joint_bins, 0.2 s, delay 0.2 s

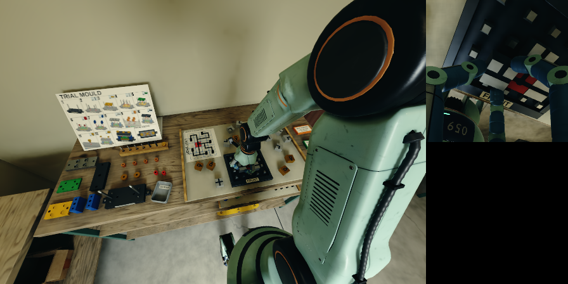R joints -1 16 134 -2 22 92, 331 5 61, 1 -1 -100, 1 -100 1, 34, tips 0 -22 146, 23 13 147, -23 13 147. Torso joints 290. Base. Camera 44 197 682, 58 -11 -80, -18 -98 0

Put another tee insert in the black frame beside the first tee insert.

128 128 128 128 128 128 99 128 121 128 132 130 128 124 130 128 128 128 128 128
